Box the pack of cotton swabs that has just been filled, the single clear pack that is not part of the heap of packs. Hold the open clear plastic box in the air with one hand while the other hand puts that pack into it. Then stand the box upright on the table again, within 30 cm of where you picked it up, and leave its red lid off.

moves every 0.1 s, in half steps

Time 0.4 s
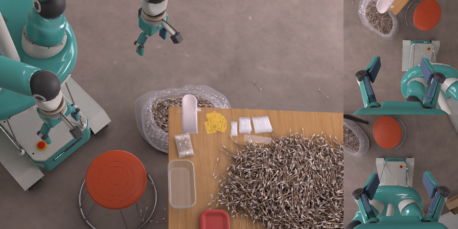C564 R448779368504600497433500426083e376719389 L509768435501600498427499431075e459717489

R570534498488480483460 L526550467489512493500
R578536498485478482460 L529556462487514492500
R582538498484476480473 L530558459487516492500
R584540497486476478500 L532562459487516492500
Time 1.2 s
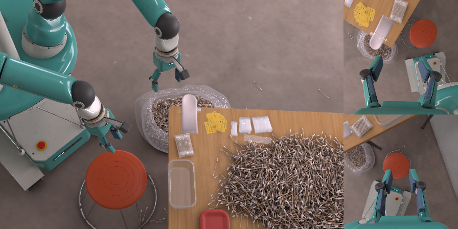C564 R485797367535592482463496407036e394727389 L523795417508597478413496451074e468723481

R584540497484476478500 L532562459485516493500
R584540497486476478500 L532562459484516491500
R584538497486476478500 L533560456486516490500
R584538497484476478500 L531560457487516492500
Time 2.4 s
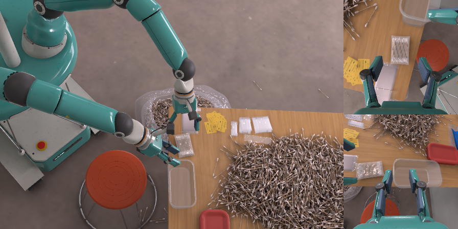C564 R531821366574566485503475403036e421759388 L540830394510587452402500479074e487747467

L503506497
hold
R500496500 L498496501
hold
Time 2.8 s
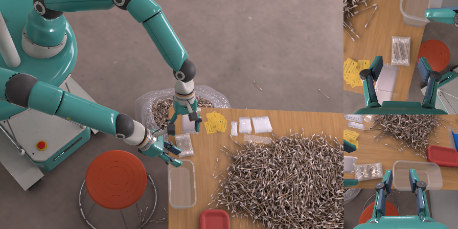C564 R532821365575565485503475403036e421760388 L540830393510587451402500479074e488748466

hold
R498496501
hold
L498494501
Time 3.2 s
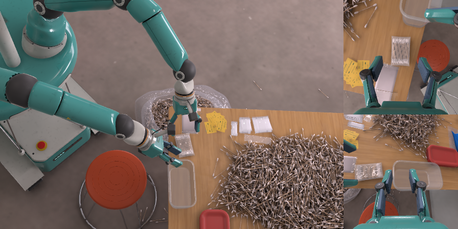C564 R532821365575565485503475403036e422760388 L540830393510587451402500479074e488748466

L498492501
hold
hold
R501498502498500501497 L500500500500502500497
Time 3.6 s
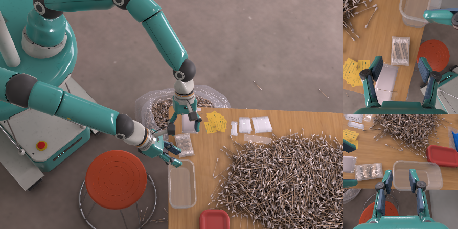C564 R532821365575565485503474403036e422760388 L540830393510587451402500479074e487747466

R511510507 L500512494500502500497
R521524512500500500497 L502528489
R523536511 L505538485499500498500
R520538508 L504538488
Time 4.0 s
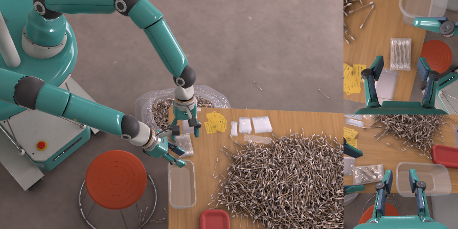C564 R536828367574565485503474403033e425767389 L541837391510587451402500480071e489751464

R512536504 L501534491
R506532498 L501528496
R503524497 L499520498
R501516497 L498516501
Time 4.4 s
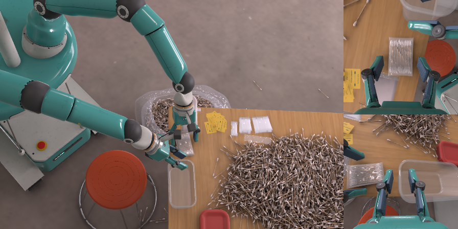C564 R538835367575565485503474403033e427774390 L541843390510587451402500480071e491756462

R499506498
R498500501
hold
R499496503500500500467 L500496500498500501460
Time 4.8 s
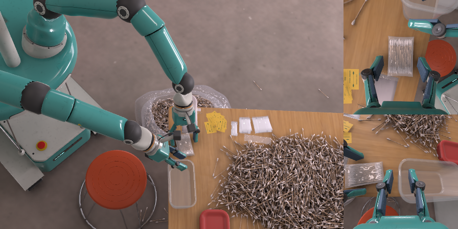C564 R538835367575565485503474403033e427775390 L541844390510587451402500480071e491756462

L500498500498500501460
L501498502500500500460
hold
L498496501500500500465
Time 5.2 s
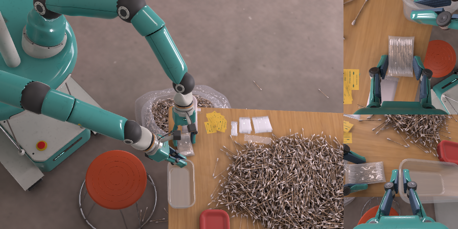C564 R538835367575565485503474403008e427775390 L541844390510586451402500480045e491757462

hold
hold
hold
R500498500 L501498502500500500494
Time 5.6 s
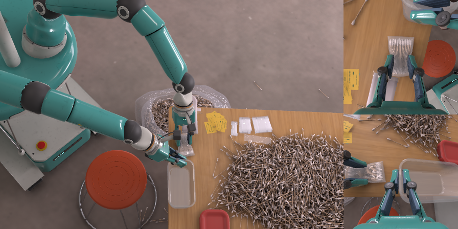C564 R538835367575565485503474403007e427775390 L541844390510586451402500480028e491756462

hold
L500498500
L500498500500500500497
hold
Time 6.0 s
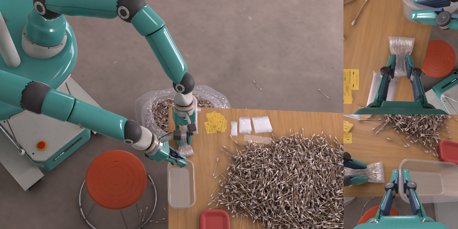C564 R538835367575565485503474403007e427775390 L541844390510586451402500480021e491757462

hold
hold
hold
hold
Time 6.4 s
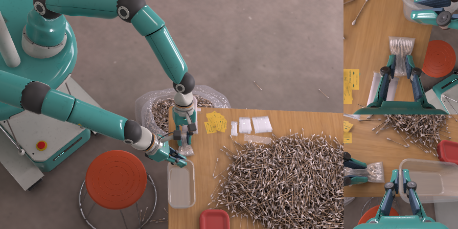C564 R538835367575565485503474403007e427775390 L541844390510586451402500480021e491757462

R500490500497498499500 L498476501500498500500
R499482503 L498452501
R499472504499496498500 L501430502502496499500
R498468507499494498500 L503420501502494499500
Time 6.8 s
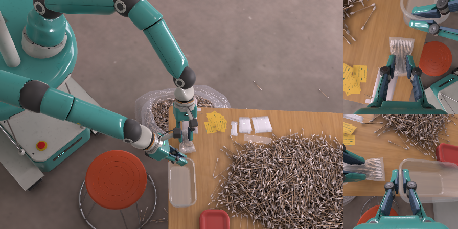C564 R538832368575564487505474404007e427773390 L541833390511587452403500478023e489752463

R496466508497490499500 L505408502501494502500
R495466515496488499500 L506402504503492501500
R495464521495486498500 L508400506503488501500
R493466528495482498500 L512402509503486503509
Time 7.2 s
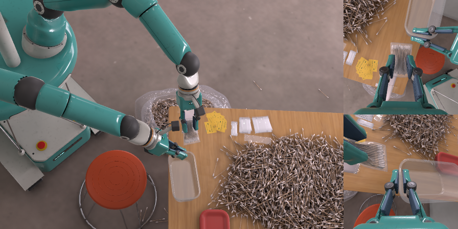C564 R537825371577563492514471406007e425767389 L543812391514588454405499470024e484744465

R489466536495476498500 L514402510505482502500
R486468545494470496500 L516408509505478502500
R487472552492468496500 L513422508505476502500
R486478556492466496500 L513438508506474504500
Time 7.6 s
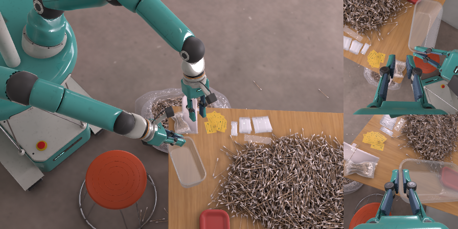C564 R534819381579561506534466412007e422760389 L547794393519590460411499454023e481740464

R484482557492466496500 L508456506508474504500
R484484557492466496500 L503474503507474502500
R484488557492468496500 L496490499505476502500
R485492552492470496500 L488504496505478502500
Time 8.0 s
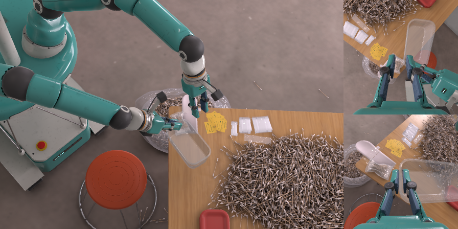C564 R531817392577560521551461424007e420755390 L547790393523592468420499440023e480741460

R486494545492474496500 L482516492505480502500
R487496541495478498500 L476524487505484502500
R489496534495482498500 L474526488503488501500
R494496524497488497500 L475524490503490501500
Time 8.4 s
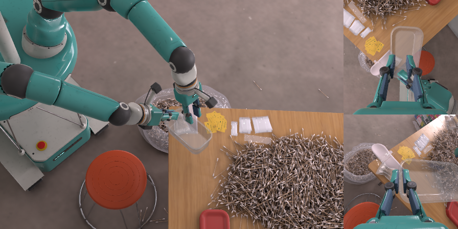C564 R528817402574560531563456436007e420754391 L542796391526593475429500429023e478740458

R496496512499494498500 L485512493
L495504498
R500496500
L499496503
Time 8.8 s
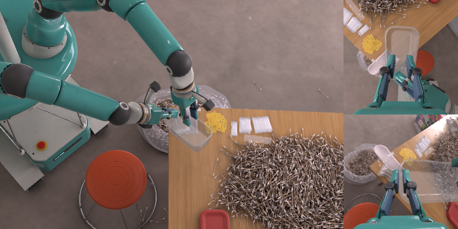C564 R528817403573559533564456437007e420754391 L541797390526594476430501428023e478740457

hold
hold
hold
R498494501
